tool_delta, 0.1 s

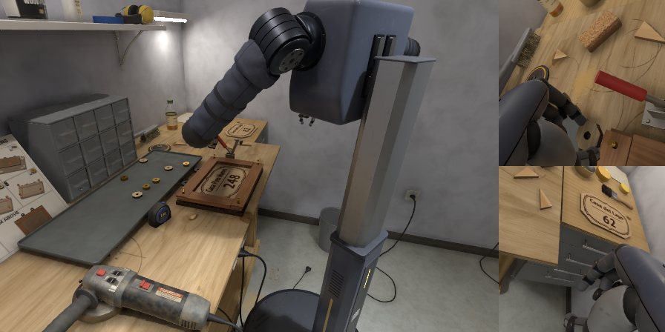R 309 423 1370, 0 100 0, -79 0 61, 18, tips 15 24 125, 15 69 126, 6 44 74, -9 40 66, -21 39 60. L -151 473 1157, 0 100 0, 52 0 -86, 17, tips 15 -25 124, 15 -69 126, 7 -45 63, -10 -43 56, -22 -41 51. Base. Camera 586, 2 45 90, 100 -4 0

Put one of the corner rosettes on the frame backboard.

R500500500500500500501t500500500i500499500m500500500l500500499 L502502500500500500485t501489498i502511498m500500500r500501500l500500500 B500500500
